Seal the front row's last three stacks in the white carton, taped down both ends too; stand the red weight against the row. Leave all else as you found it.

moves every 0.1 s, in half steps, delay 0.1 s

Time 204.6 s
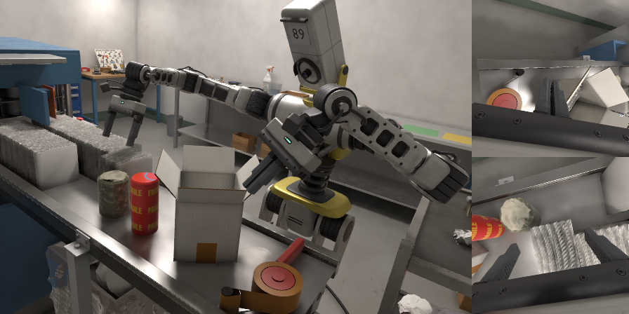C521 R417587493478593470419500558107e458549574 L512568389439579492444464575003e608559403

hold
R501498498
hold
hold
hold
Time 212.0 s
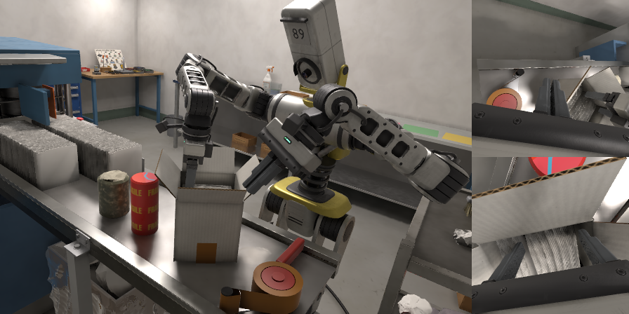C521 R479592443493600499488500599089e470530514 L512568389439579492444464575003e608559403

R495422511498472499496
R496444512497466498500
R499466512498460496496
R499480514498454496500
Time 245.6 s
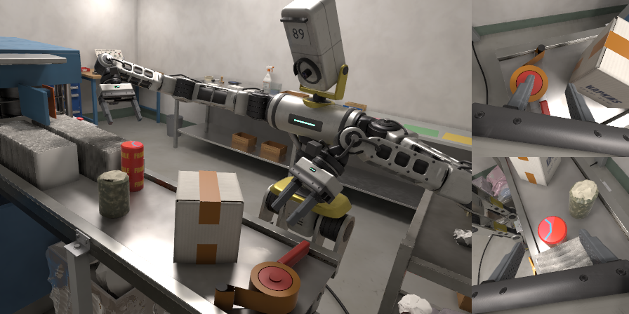C521 R416578517545574451426500433090e456557570 L533590406439574472459500591052e635566407

hold
hold
hold
hold
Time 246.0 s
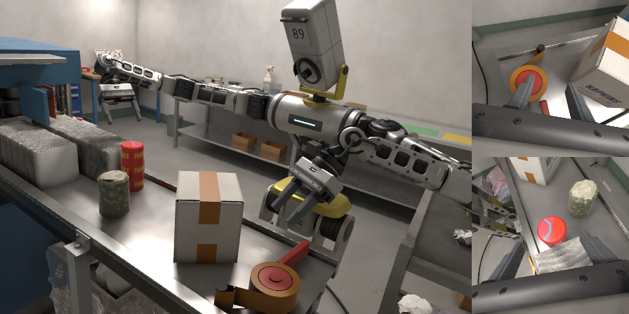C521 R416578516545574450426500433090e456557569 L533590406439574472459500591052e635566407

hold
hold
hold
hold
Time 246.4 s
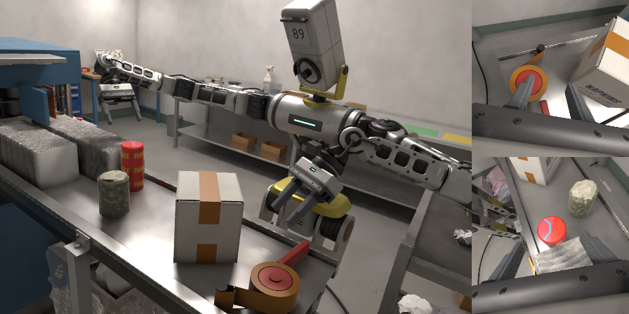C521 R416578516545574451426500433090e456557569 L533590406439574472459500591052e635566407

hold
hold
hold
hold
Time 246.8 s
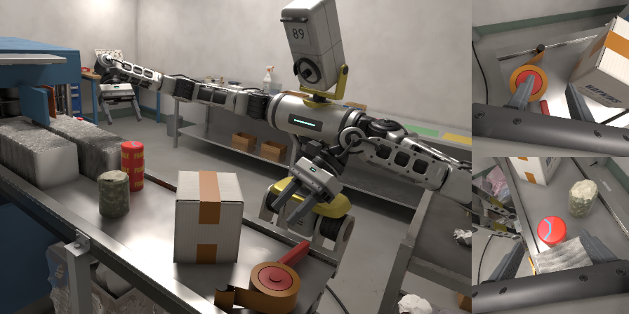C521 R416578516545574451426500433090e456557569 L533590406439574472459500591052e635566407

done
